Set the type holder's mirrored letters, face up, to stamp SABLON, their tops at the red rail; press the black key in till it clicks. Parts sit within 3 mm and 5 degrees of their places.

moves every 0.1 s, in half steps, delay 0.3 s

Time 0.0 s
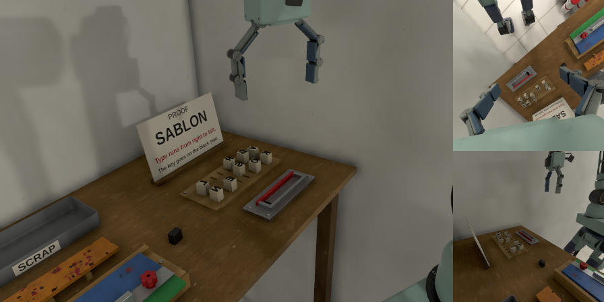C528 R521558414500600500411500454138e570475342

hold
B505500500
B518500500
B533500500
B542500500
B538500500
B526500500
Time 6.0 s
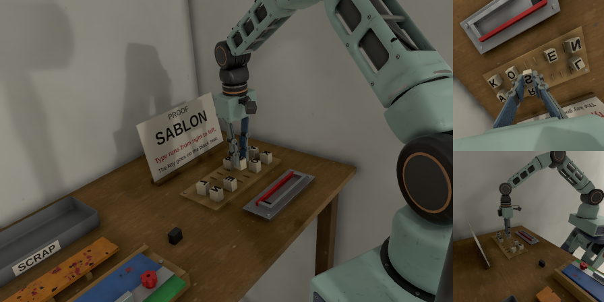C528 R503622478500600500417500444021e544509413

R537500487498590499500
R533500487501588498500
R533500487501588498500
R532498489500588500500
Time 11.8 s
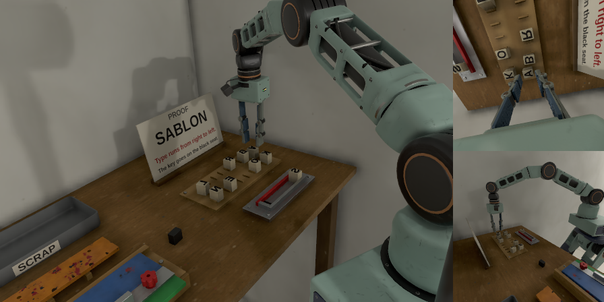C528 R511623504500600500419500559036e538529424

R500522500
R500528500
R500528500
R500520500
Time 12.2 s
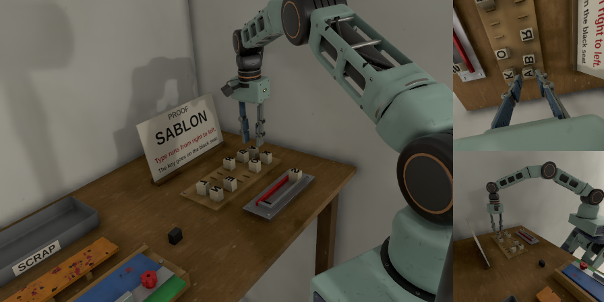C528 R511624504500600500419500559036e538530425

R500512500
hold
R500502500
hold
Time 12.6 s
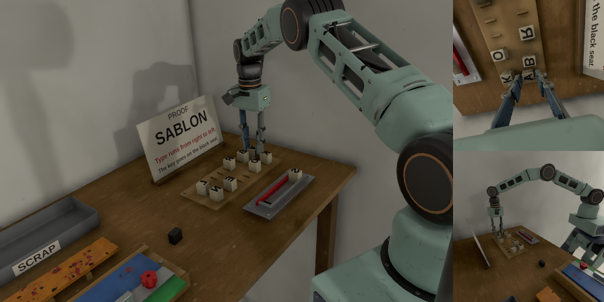C528 R511629504500600500419500559036e538532425

R500500500500500500464
hold
hold
hold
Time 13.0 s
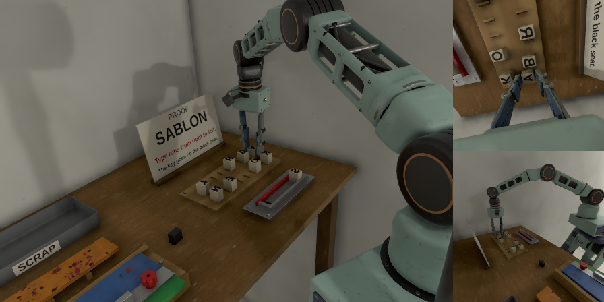C528 R511630504500600500419500559035e538532425

hold
hold
hold
hold
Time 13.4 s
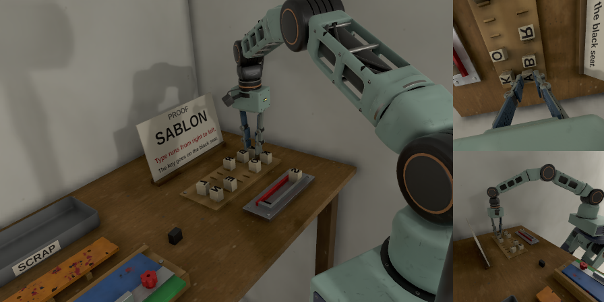C528 R511630504500600500419500559027e538532425

R500484500
R500466500500498500500
R502442496500494500500
R506430487500486500500
R514446471500458500500
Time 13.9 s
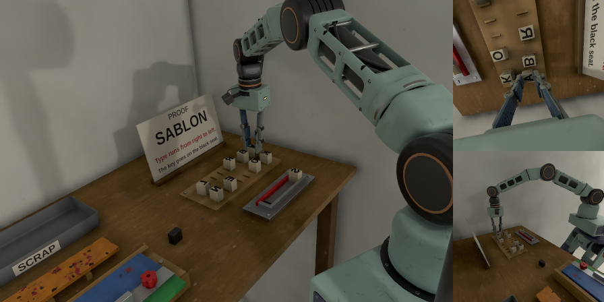C528 R511626504500600500419500558027e538530425

R520474457498430499500
R522492453498418499500
R520498457498416499500
R518500458498414499500
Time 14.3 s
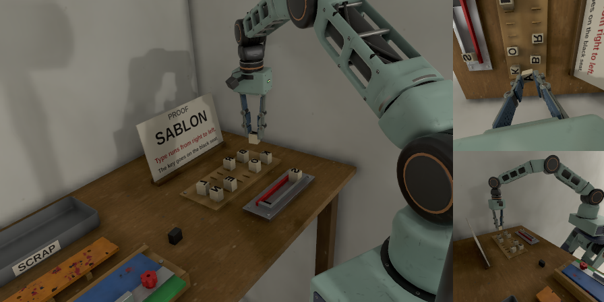C528 R514615498500600501405500531027e541518419

R517500459500414500500
R518498462499414502500
R517498464498414499500
R516500466498414499500
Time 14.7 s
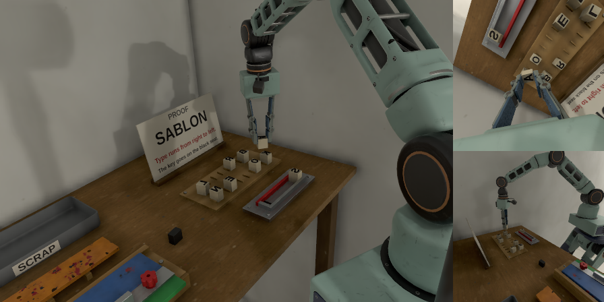C528 R518615489500600501406500467027e548508415

R514500465498414499500
R517500464500416500500
R517500464500416500500e541482488
R517498464498414499500
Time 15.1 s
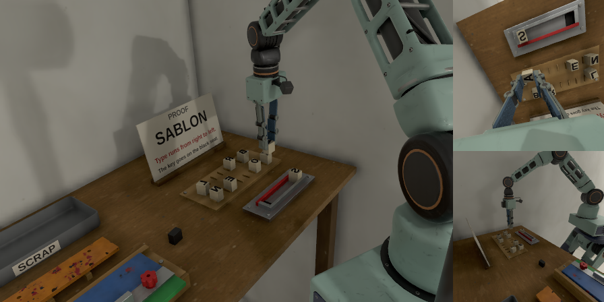C528 R522615481500600500445500416027e555503412

R517500464498414499500
R516500461497416501500
R518500458497416501500
R521500455500414500500
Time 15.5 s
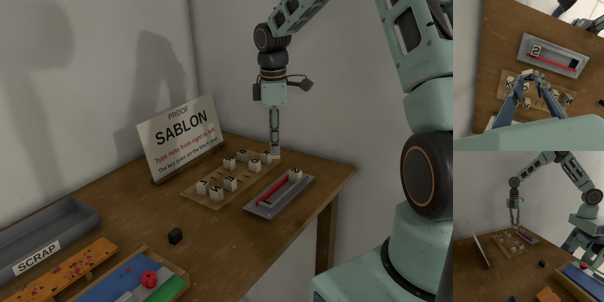C528 R526615473500600501508501400027e564499409

R522506453500420500500
R518524462500438500500
R512542475497460501500
R504542486497482501500
